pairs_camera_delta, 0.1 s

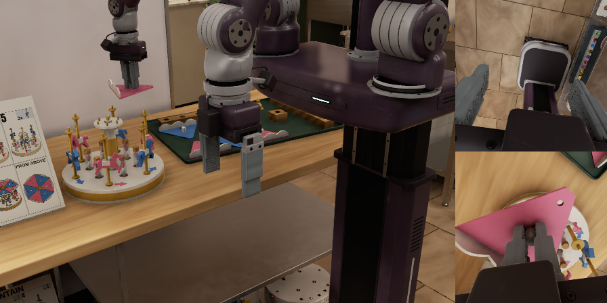R -280 -198 1549, 3 92 40, 96 8 -27, 13. L 4 37 818, 3 92 40, -58 -31 75, 94. Base. Camera 1466, -2 -92 -40

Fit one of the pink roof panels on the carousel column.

R: position x=-47 y=+21 z=-44 rotation rx=+0.2 ry=+17.2 rz=+8.1 grip=-6 | L: position x=+0 y=+0 z=+0
